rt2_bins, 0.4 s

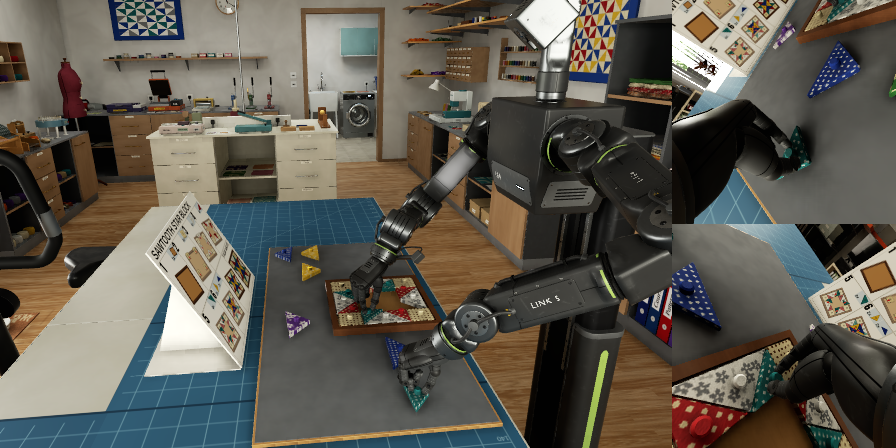R 470 69 43, 1 0 -100, 89 46 1, 4, tips 12 25 105, 14 47 106, 6 37 54, -9 35 48, -18 35 44. L 424 341 32, 0 0 -100, -87 50 0, 6, tips 13 -26 104, 13 -51 106, 5 -37 63, -8 -34 55, -18 -33 50. Base. Camera 636 1031 597, -9 -94 -33, -99 10 -2

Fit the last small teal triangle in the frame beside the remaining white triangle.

0 129 129 126 128 128 128 255 128 128 128 128 128 128 128 128 128 128 128 128 128 128 128 128 128 128 128 128 128 254 129 124 127 129 133 126 128 128 127 128 128 126 128 128 127 128 128 128
